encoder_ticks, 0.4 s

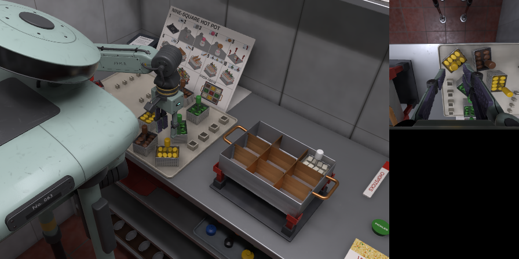R joints -76 106 56 137 -126 -100 -68, 490 6 150, 0 0 -100, 1 100 0, 38. Torso joints 618. Base. Camera -165 -603 945, 59 45 -66, 64 -77 4
1185,3251,2682,3604,614,911,1273,38,618,0,0,2048

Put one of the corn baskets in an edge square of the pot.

1180,3212,2762,3657,691,949,1257,38,618,0,0,2048
